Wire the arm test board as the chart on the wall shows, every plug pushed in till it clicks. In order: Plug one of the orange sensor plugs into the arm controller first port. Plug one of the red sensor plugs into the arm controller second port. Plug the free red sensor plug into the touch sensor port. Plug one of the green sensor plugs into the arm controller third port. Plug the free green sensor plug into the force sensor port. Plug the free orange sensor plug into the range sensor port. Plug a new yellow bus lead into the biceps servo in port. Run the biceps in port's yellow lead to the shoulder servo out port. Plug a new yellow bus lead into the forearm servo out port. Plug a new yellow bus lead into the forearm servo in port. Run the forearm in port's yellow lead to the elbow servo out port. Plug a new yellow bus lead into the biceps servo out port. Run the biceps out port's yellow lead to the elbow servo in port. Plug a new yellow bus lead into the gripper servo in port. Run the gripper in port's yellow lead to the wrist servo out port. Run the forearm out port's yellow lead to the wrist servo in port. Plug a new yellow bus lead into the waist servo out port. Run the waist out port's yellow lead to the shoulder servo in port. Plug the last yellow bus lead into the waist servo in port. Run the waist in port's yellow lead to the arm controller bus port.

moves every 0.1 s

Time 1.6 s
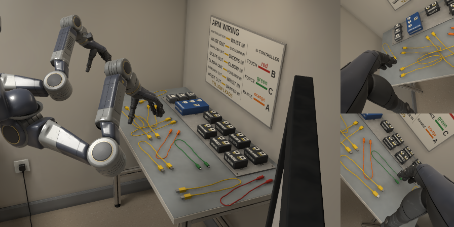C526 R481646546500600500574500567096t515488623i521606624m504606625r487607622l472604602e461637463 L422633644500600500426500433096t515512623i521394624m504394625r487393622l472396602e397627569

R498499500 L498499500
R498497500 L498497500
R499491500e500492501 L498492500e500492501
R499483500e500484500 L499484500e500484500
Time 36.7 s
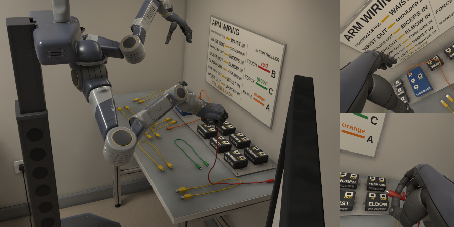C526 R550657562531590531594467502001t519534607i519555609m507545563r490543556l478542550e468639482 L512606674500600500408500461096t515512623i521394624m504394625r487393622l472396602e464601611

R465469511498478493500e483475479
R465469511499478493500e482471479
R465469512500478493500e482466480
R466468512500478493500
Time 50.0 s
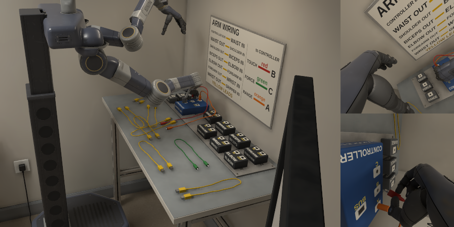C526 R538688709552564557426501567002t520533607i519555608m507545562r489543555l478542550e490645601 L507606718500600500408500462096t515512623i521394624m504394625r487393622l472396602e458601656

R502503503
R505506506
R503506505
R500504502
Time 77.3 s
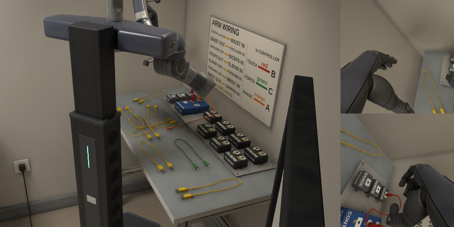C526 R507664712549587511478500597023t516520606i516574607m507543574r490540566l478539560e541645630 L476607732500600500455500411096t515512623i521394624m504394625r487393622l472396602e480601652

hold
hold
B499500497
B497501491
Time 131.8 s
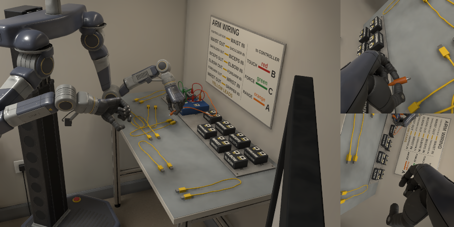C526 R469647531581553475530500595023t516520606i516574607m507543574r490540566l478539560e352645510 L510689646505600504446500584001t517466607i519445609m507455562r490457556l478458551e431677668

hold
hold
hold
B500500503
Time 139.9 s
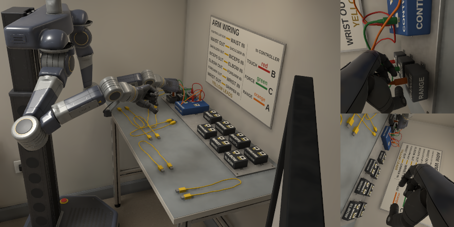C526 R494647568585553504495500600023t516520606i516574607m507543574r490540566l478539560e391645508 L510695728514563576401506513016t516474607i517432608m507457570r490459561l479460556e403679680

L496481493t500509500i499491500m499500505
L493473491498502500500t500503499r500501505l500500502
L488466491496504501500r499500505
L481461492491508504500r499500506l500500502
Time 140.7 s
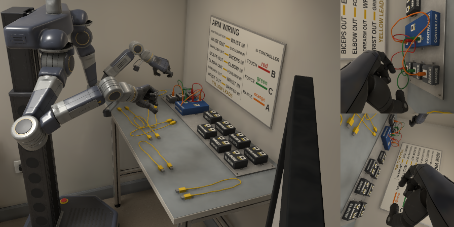C526 R494647568585553504495500600023t516520606i516574607m507543574r490540566l478539560e391645508 L494667720523582552408502539023t516480606i517426607m506457575r490460567l478460559e409678684

L473482492490511506500
L483491496494506504500
L494497500
L498500501499500501500
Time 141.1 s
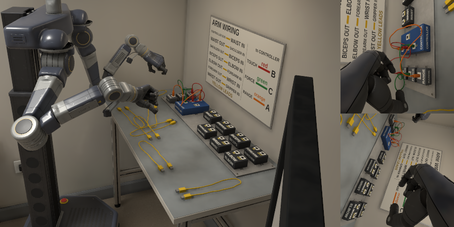C526 R494647568585553504495500600023t516520606i516574607m507543574r490540566l478539560e391645508 L489664718524586545411501546023t516480606i517426607m506457575r490460566l478460559e413677687

hold
B501500499
B506500491
B516500475
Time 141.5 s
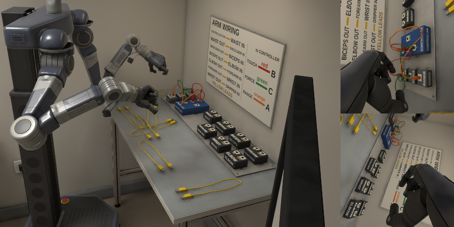C526 R494646566585553502498500600023t516520606i516574607m507543574r490540566l478539560e391645508 L492664716524587544412501548023t516480606i517426607m506457575r490460566l478460559e414677687

B526499458
B534498446
B539497438
B541497436
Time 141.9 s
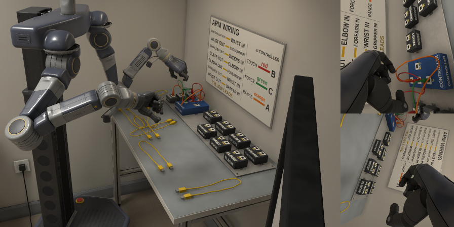C526 R499647546584553488515500599023t516520606i516574607m507543574r490540566l478539560e387645507 L523664694531587539422500562023t516480606i517426607m506457575r490460566l478460559e438677679

B538498439
B532498448
L496498501 B524499461
B514499478
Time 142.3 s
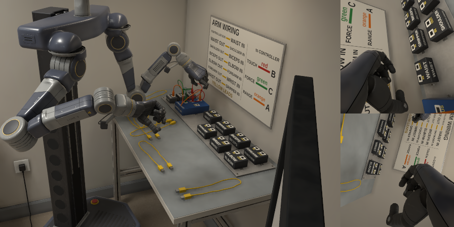C526 R500647528581553476529499596023t516520606i516574607m507543574r490540566l478539560e382645506 L544664671536587535431500573023t516480606i517426607m506457575r490460566l478460559e461677668

hold
hold
hold
hold
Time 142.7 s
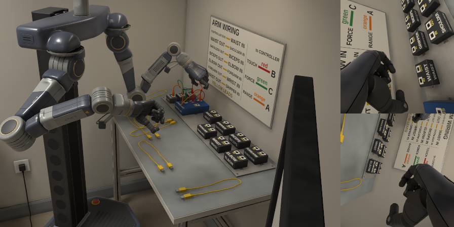C526 R499646528581553476529500596023t516520606i516574607m507543574r490540566l478539560e382645506 L544664671537587534431501573023t516480606i517426607m506457575r490460566l478460559e462677667

hold
hold
hold
hold
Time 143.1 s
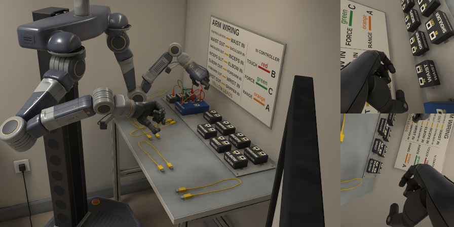C526 R500647528581553476529500596023t516520606i516574607m507543574r490540566l478539560e382645506 L545664671537587534431500573023t516480606i517426607m506457575r490460566l478460559e463677667

hold
hold
L498499495497495503500t500501500i500499500
L495499488493489506500
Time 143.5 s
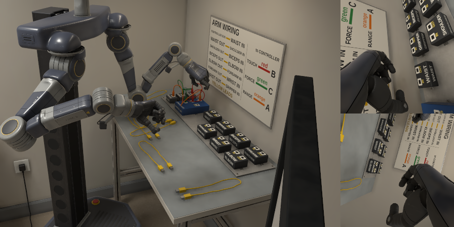C526 R500647528581553476529500596023t516520606i516574607m507543574r490540566l478539560e382645506 L544664669532589533428500569024t516480606i517426607m506457575r490460566l478460559e463676667

L491500478491486508500
L487502469489484508500
L483504460487482508500
L480507454486481508500
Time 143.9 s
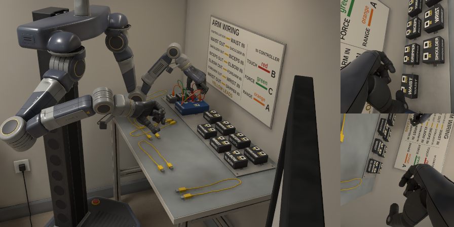C526 R500647528581553476529500596023t516520606i516574607m507543574r490540566l478539560e382645506 L537666654513597522412501548025t516480606i517425607m506457575r490460566l478460559e464676664

L478508451485480507500
L477509450485481506500
L476510449485482505500
L476512449484482503500
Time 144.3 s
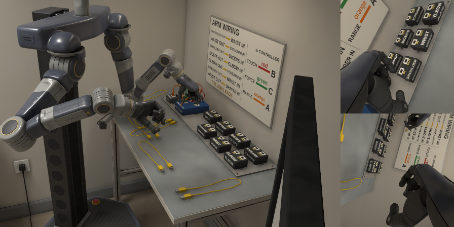C526 R500647528581553476529500596023t516520606i516574607m507543574r490540566l478539560e382645506 L526670630501600502402500521025t516480606i517425607m506457575r490460566l478460559e458678659

L476512449484482502500
L476513450485482502500
L476514450485482500500
L475515449485483499500
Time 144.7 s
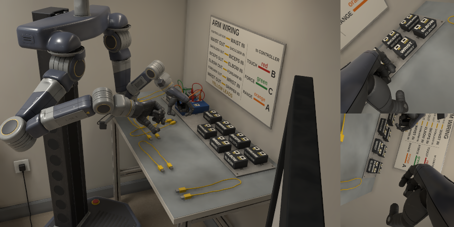C526 R500647528581553476529500596023t516520606i516574607m507543574r490540566l478539560e382645506 L515677607502598480400501494025t516480606i517425607m506457575r490460566l478460559e450679659

L474517449485483499500
L475518450485483498500
L475520451486484497500
L475521451487485496500
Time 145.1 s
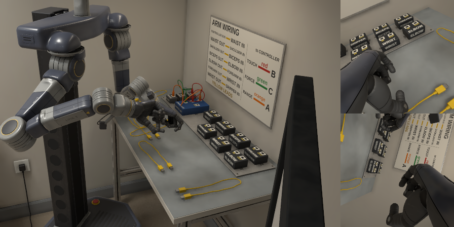C526 R500647528581553476529500596023t516520606i516574607m507543574r490540566l478539560e382645506 L504685584513592462405501469025t516480606i517425607m506457575r490460566l478460559e448679659

L477522455488486496500
L480522460489487496500
L483523467492490497500
L487524474495494498500
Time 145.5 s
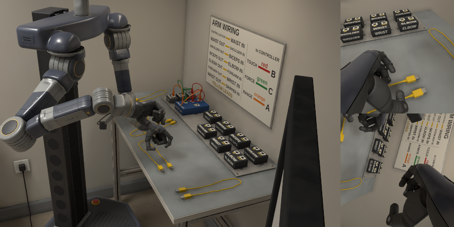C526 R500647528581553476529500596023t516520606i516574607m507543574r490540566l478539560e382645506 L496695566525585454411501454025t516480606i517425607m506457575r490460566l478460559e452678652

L491523483497497499500
L494521491
L497512497
L499503500
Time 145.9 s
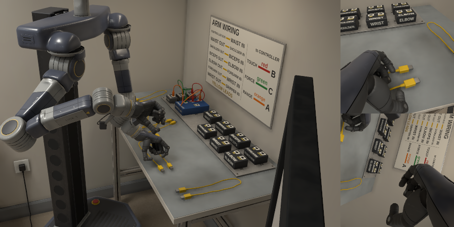C526 R500647528581553476529500596023t516520606i516574607m507543574r490540566l478539560e382645506 L494703562526584452412500452025t516480606i517425607m506457575r490460566l478460559e452678649

hold
hold
L500508501500501500500t500496500i500505500
L501515501
L501515500t501496500
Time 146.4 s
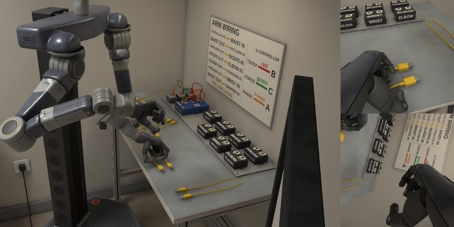C526 R500647528581553476529500596023t516520606i516574607m507543574r490540566l478539560e382645506 L494706562526584452412500453020t516478606i517429607m506457575r490460566l478460559e452678650

L502512497i501505500
L504507493500501500500t501498500
L506503490t500498500i500505500
L506501489t500497500i500505500
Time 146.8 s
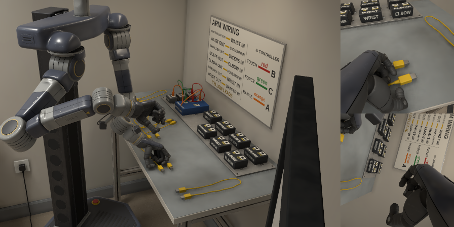C526 R500647528581553476529500596023t516520606i516574607m507543574r490540566l478539560e382645506 L496710559525584452411500453015t517475606i518433607m506457575r490460566l478460559e453677648

L505500490t500497500i500505500
L503499495t500497500i500505500
Lt501497500i501505500
Lt501497500i501505500
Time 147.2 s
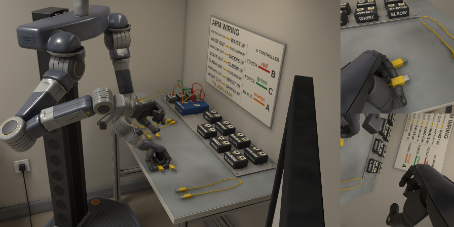C526 R500647528581553476529500596023t516520606i516574607m507543574r490540566l478539560e382645506 L498710556525584452411500453008t517471606i518439608m506457574r490460566l478460559e455676645

Lt500497500i500505500
L499500501t500496500i501505500
Lt500497498i501504497m500500499r500500499l501500499
Lt501492496i502508495m500500497r500500497l501500498
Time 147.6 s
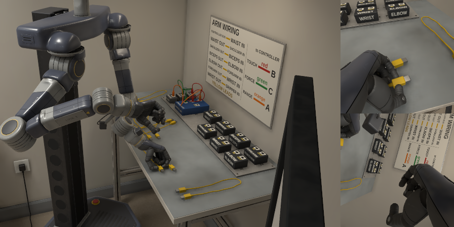C526 R500647528581553476529500596023t516520606i516574607m507543574r490540566l478539560e382645506 L498710556526584452412500453005t518469607i519442609m506457574r490460566l478460559e455676645

Lt501488494i502512492l501500497
Lm501500497r500500497
L499500501t501487494i502514492m501500497r500500497l501500498
Lm500500497r500500497l500500498
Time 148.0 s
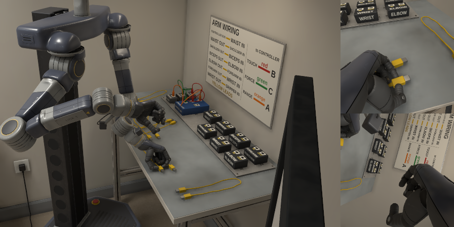C526 R500647528581553476529500596023t516520606i516574607m507543574r490540566l478539560e382645506 L498710556526584452411500453004t518468606i519441608m507457570r490460563l479460556e455676645

Lm500500497r500500497l500500498
L500500501
Lm500500497r500499497l500499498
L500496502
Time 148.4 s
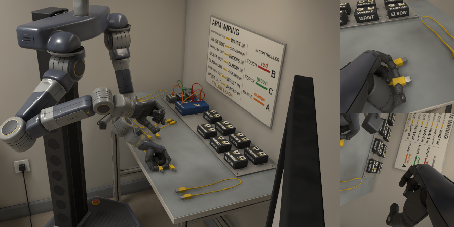C526 R500647528581553476529500596023t516520606i516574607m507543574r490540566l478539560e382645506 L497710556525584452411500454003t518467606i522442609m507457567r490460560l479460554e455676645

L501488502m500500497r500499497l500499498
L503478503500501500500
L506471505502503501500
L511466509506507503500i500515491m500499498r500499499l500499499
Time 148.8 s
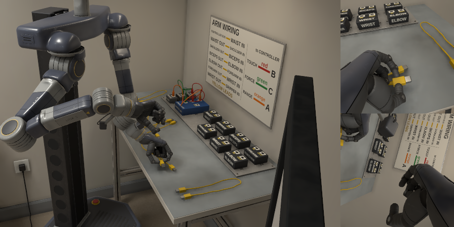C526 R500647528581553476529500596023t516520606i516574607m507543574r490540566l478539560e382645506 L499702557524585453411500455003t518467606i522441609m506457564r490459557l478459552e456676645

L518462513510513504500
L525463517514518504500
L530467520517520504500t502488493i503514491m500499500r499499499
L533471522519521503500e526491495
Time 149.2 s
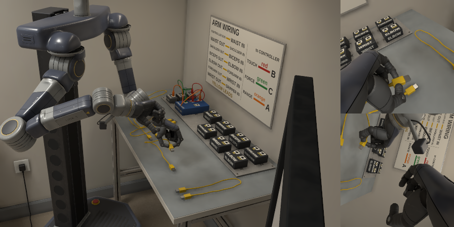C526 R500647528581553476529500596023t516520606i516574607m507543574r490540566l478539560e382645506 L509687564508594467402501479004t518467607i518441609m506456563r490458556l478458551e461675644

L534476524519522502500e528489497
L534481525519522500500
L534484525519522498500
L535487525519522496500
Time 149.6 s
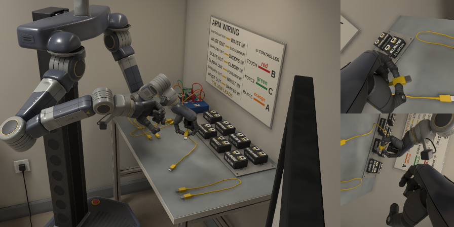C526 R500647528581553476529500596023t516520606i516574607m507543574r490540566l478539560e382645506 L525678575502600494401502512004t519467606i521441609m506455563r489458556l478458551e473670643

L536490526519522495500
L536493526518521493500
L536495527517521491500
L537497528517521490500
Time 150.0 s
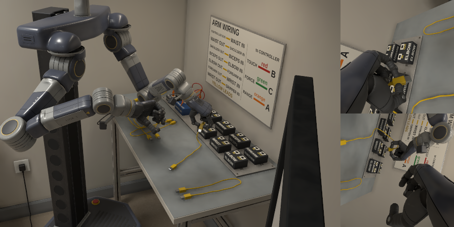C526 R500647528581553476529500596023t516520606i516574607m507543574r490540566l478539560e382645506 L542675587514597520411504545004t519467606i521441609m506455563r489458556l478458551e480667648

L537500528516521489500
L538503529514521488500
L538506529513520488500
L538508529512520487500
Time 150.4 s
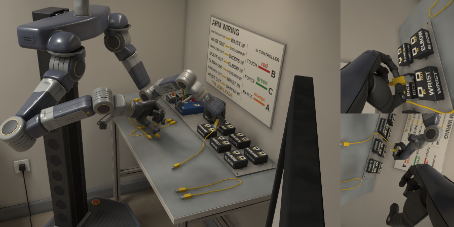C526 R500647528581553476529500596023t516520606i516574607m507543574r490540566l478539560e382645506 L560676599539586532430505571004t519467606i521441609m506455563r489458556l478458551e482668657

L538511529510519486500
L538514528508517486500e495503524
L535516526507515488500t502488494i501515491r500499500
L531517522505512490500
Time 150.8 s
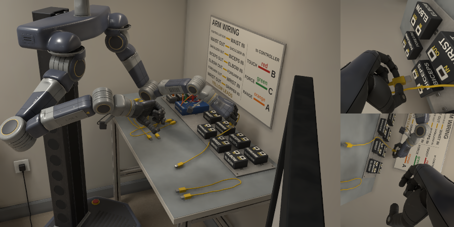C526 R500647528581553476529500596023t516520606i516574607m507543574r490540566l478539560e382645506 L578681611563572530452505588004t519467607i519441609m506455563r489457556l478458551e480669667

L527518518502508493500
L523516514501504496500
L518514511
L511510507
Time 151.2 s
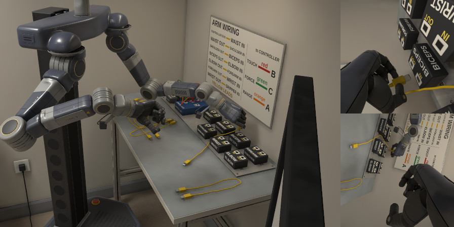C526 R500647528581553476529500596023t516520606i516574607m507543574r490540566l478539560e382645506 L589688617570567527459506591005t520468607i518442609m506455563r490457556l478458551e482668670

L504504503
hold
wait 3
L499499500
hold
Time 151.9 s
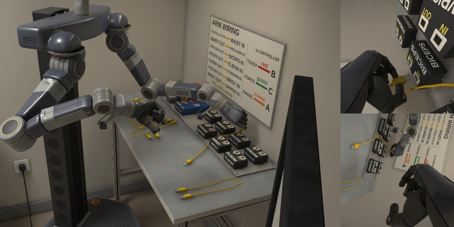C526 R500647528581553476529500596023t516520606i516574607m507543574r490540566l478539560e382645506 L591689617570567527459506591005t520468607i518442609m506455563r490457556l478458551e482667670

L499499500500501500500
hold
hold
L499503502505501502500t500487493
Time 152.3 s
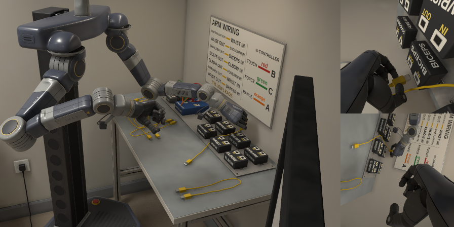C526 R500647528581553476529500596023t516520606i516574607m507543574r490540566l478539560e382645506 L590690617569567527460505592005t519468607i518442609m506455563r490457556l478458551e482667670

L498507503509502504500
L498506502506501503500
L498505501
L499505501
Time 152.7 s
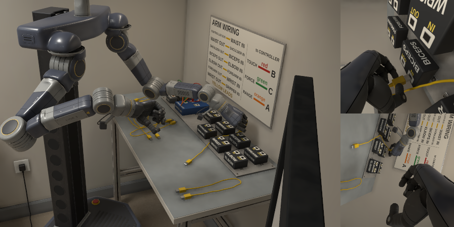C526 R500647528581553476529500596023t516520606i516574607m507543574r490540566l478539560e382645506 L590693618568567531461496592005t519468607i518441609m506455563r490457556l478458551e484666670

L500504501
L499503501
L498503500
L497503499
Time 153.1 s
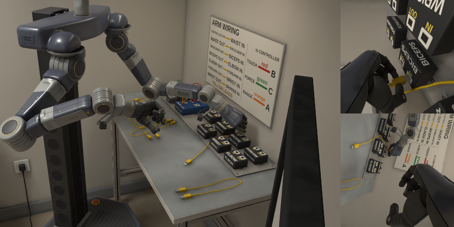C526 R500647528581553476529500596023t516520606i516574607m507543574r490540566l478539560e382645506 L590693618568567531461497592005t519468607i518441609m506455563r490457556l478458551e484666670

L497504499
L496504498
L497505498
L498504499
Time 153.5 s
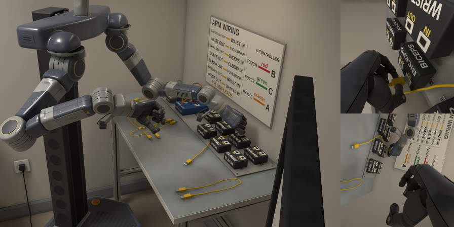C526 R500647528581553476529500596023t516520606i516574607m507543574r490540566l478539560e382645506 L589694617568567531461497592005t518468607i518441609m506455563r490457556l478458551e483666669

hold
hold
hold
hold
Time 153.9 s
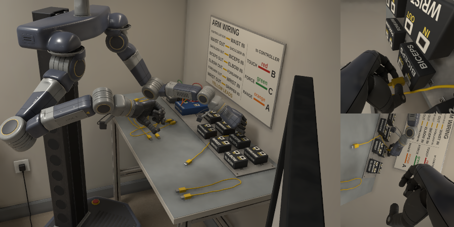C526 R500647528581553476529500596023t516520606i516574607m507543574r490540566l478539560e382645506 L589694617568567531461497592004t518467607i518442609m506455563r490457556l478458551e483667669

L498502501498500499500t501486492i504517489
L498502502495500498500t501483490i504519487
L498503502495500498500t502482490i505519486
L499504501497500499500
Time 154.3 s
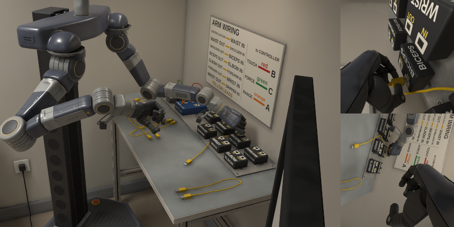C526 R500647528581553476529500596023t516520606i516574607m507543574r490540566l478539560e382645506 L589695617569567527461503592004t517467606i518442609m506455563r490457556l478458551e481668670

L499506501
L499508502499500500500
L498509502
L498511503
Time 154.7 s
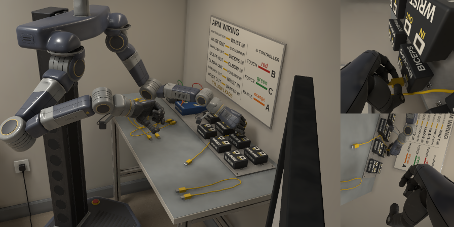C526 R499647528581553476529500596023t516520606i516574607m507543574r490540566l478539560e382645506 L589695616570566526462505592004t516467606i518441609m506455563r490457556l478458551e481668670

L499513503
L498514503t504481490i504520487
L498514504
L498512503
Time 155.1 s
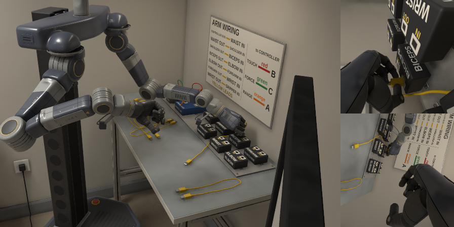C526 R499647528581553476529500596023t516520606i516574607m507543574r490540566l478539560e382645506 L589697617571566526462505592004t515467606i519441609m506455563r490457556l478458551e480668670

hold
L498512503501500502500
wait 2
L499504502500500501500t505484491i503518488m500500501
L499498501500500500500t504495497i501506494m500501505r500500503l500500502
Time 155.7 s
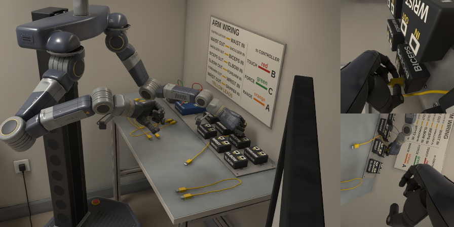C526 R500647528581553476529500596023t516520606i516574607m507543574r490540566l478539560e382645506 L589697617570566525462505592004t515467606i519441609m506455563r490457556l478458551e480668670

L499497501t502509500i499490498m500502508r500502505l501503505
L498495501t501513501i498485499m500500506r500503508l501504506
L494489499t500514502i497483500m500500506r500502507l501502506
L489482499i498491500m500500504r500501505
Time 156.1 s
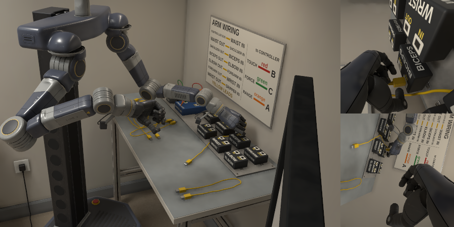C526 R500647528581553476529500596023t516520606i516574607m507543574r490540566l478539560e382645506 L588695616570566526462505592022t516478607i517427608m506456571r490460564l479462557e479669670

L483475499499499501500t500503500i499498500
L476469499499498502500t500500499i500501500
L467465499499497506500
L459463499497495510500
